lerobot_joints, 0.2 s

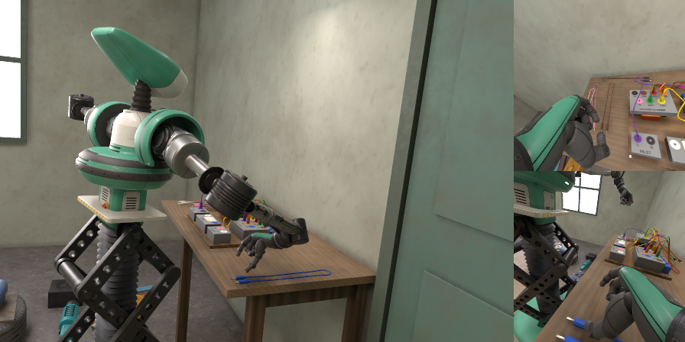R joints -15 76 -9 101 129 -76 -74, 258 -298 49, -42 31 -85, 27 94 21, 47, tips 15 5 123, 15 89 123, 7 44 74, -10 40 66, -21 39 60. L joints 53 105 -46 126 86 -50 51, 429 354 273, 7 -29 -95, -97 -25 0, 10, tips 17 -29 106, 18 -65 108, 7 -43 74, -10 -40 66, -21 -39 60. Torso joints 308. Base. Camera -547 -1259 545, 64 75 -16, 76 -64 9
{"right_j1.pos": -15.2, "right_j2.pos": 75.7, "right_j3.pos": -8.5, "right_j4.pos": 101.0, "right_j5.pos": 128.9, "right_j6.pos": -75.9, "right_j7.pos": -74.1, "right_grip.pos": 48, "right_thumb_x.pos": 14.8, "right_thumb_y.pos": 4.7, "right_thumb_z.pos": 122.8, "right_index_x.pos": 14.8, "right_index_y.pos": 88.7, "right_index_z.pos": 123.3, "right_middle_x.pos": 6.5, "right_middle_y.pos": 43.7, "right_middle_z.pos": 74.3, "right_ring_x.pos": -9.7, "right_ring_y.pos": 40.5, "right_ring_z.pos": 66.2, "right_little_x.pos": -21.3, "right_little_y.pos": 38.7, "right_little_z.pos": 59.7, "left_j1.pos": 52.7, "left_j2.pos": 105.4, "left_j3.pos": -45.7, "left_j4.pos": 125.9, "left_j5.pos": 86.3, "left_j6.pos": -49.5, "left_j7.pos": 50.6, "left_grip.pos": 10, "left_thumb_x.pos": 17.2, "left_thumb_y.pos": -29.2, "left_thumb_z.pos": 106.2, "left_index_x.pos": 17.5, "left_index_y.pos": -64.8, "left_index_z.pos": 107.6, "left_middle_x.pos": 6.5, "left_middle_y.pos": -43.4, "left_middle_z.pos": 74.2, "left_ring_x.pos": -9.8, "left_ring_y.pos": -40.0, "left_ring_z.pos": 66.1, "left_little_x.pos": -21.3, "left_little_y.pos": -39.2, "left_little_z.pos": 59.9, "t1.pos": 307.6, "forward.pos": 0.0, "left.pos": 0.0, "turn_left.pos": 0.0}

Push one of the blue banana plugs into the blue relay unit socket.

{"right_j1.pos": -13.6, "right_j2.pos": 74.1, "right_j3.pos": -10.0, "right_j4.pos": 99.8, "right_j5.pos": 127.6, "right_j6.pos": -77.0, "right_j7.pos": -74.6, "right_grip.pos": 48, "right_thumb_x.pos": 15.2, "right_thumb_y.pos": 4.4, "right_thumb_z.pos": 122.6, "right_index_x.pos": 15.2, "right_index_y.pos": 88.1, "right_index_z.pos": 123.3, "right_middle_x.pos": 6.5, "right_middle_y.pos": 43.8, "right_middle_z.pos": 74.1, "right_ring_x.pos": -9.7, "right_ring_y.pos": 40.8, "right_ring_z.pos": 65.7, "right_little_x.pos": -21.3, "right_little_y.pos": 38.9, "right_little_z.pos": 59.8, "left_j1.pos": 52.7, "left_j2.pos": 105.3, "left_j3.pos": -45.6, "left_j4.pos": 125.9, "left_j5.pos": 86.3, "left_j6.pos": -49.6, "left_j7.pos": 50.6, "left_grip.pos": 10, "left_thumb_x.pos": 16.7, "left_thumb_y.pos": -28.5, "left_thumb_z.pos": 106.5, "left_index_x.pos": 17.2, "left_index_y.pos": -65.3, "left_index_z.pos": 107.6, "left_middle_x.pos": 6.5, "left_middle_y.pos": -43.4, "left_middle_z.pos": 73.7, "left_ring_x.pos": -9.8, "left_ring_y.pos": -39.9, "left_ring_z.pos": 66.1, "left_little_x.pos": -21.2, "left_little_y.pos": -39.2, "left_little_z.pos": 59.4, "t1.pos": 307.7, "forward.pos": -0.1, "left.pos": -0.1, "turn_left.pos": 0.0}
